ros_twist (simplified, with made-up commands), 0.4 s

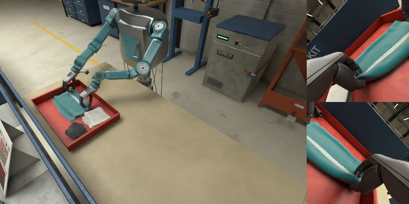R 642 -135 864, 17 -1 -99, 98 -5 17, 25, tips 15 27 124, 21 67 125, 4 66 125. L 652 94 863, 16 -1 -99, -99 4 -16, 23, tips 15 -27 125, 21 -66 125, 4 -65 125. Base. Camera 1008 1008 1675, -56 -49 -67, -66 75 1

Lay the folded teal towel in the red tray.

right_twist: {linear: {x: -0.004, y: 0.000, z: 0.144}, angular: {x: -0.01, y: 0.13, z: 0.01}}
right_gripper: {position: 0.039}
right_thumb: {thumb_x: 0.000, thumb_y: -0.013, thumb_z: 0.001}
right_index: {index_x: 0.000, index_y: 0.014, index_z: 0.000}
right_middle: {middle_x: 0.000, middle_y: 0.013, middle_z: 0.000}
left_twist: {linear: {x: -0.003, y: 0.001, z: 0.144}, angular: {x: 0.01, y: 0.13, z: 0.00}}
left_gripper: {position: 0.036}
left_thumb: {thumb_x: 0.000, thumb_y: 0.007, thumb_z: 0.001}
left_index: {index_x: 0.000, index_y: -0.011, index_z: 0.000}
left_middle: {middle_x: 0.000, middle_y: -0.013, middle_z: 0.001}
cmd_vel: {linear: {x: 0.000, y: 0.000}, angular: {z: 0.000}}
